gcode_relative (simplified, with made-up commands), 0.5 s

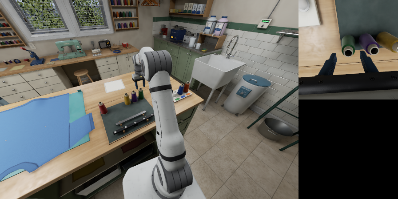R 668 -43 1043, 0 0 -100, -17 98 0, 55. Base. Camera 2 122 1531, 69 -25 -68, -34 -94 0

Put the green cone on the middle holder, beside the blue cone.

G91 G1 X-0.3 Y0.3 Z-39.1 A0.5 B-0.2 C0.5 S55.1
